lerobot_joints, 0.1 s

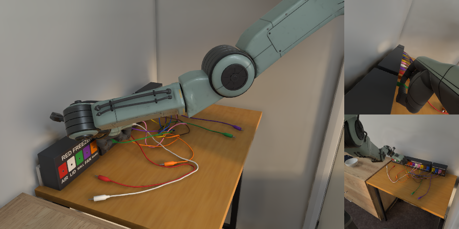R joints -37 44 35 -52 -102 131, 671 201 42, 28 -29 -92, -2 -96 30, 0, tips 21 44 128, 25 66 131, 8 54 76, -13 51 68. Torso joints 661. Camera 131 798 494, 44 -80 -41, -88 -48 0
{"j1.pos": -36.9, "j2.pos": 44.4, "j3.pos": 34.6, "j4.pos": -52.0, "j5.pos": -101.7, "j6.pos": 131.0, "grip.pos": 0, "thumb_x.pos": 20.9, "thumb_y.pos": 43.7, "thumb_z.pos": 128.0, "index_x.pos": 24.8, "index_y.pos": 66.3, "index_z.pos": 130.7, "middle_x.pos": 8.3, "middle_y.pos": 53.9, "middle_z.pos": 75.7, "ring_x.pos": -13.5, "ring_y.pos": 51.3, "ring_z.pos": 67.5, "t1.pos": 661.1}

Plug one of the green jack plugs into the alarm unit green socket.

{"j1.pos": -36.4, "j2.pos": 48.4, "j3.pos": 26.6, "j4.pos": -51.5, "j5.pos": -98.8, "j6.pos": 133.9, "grip.pos": 0, "thumb_x.pos": 25.6, "thumb_y.pos": 67.0, "thumb_z.pos": 113.3, "index_x.pos": 29.7, "index_y.pos": 43.5, "index_z.pos": 114.8, "middle_x.pos": 8.3, "middle_y.pos": 53.9, "middle_z.pos": 75.8, "ring_x.pos": -13.5, "ring_y.pos": 51.3, "ring_z.pos": 67.3, "t1.pos": 661.1}
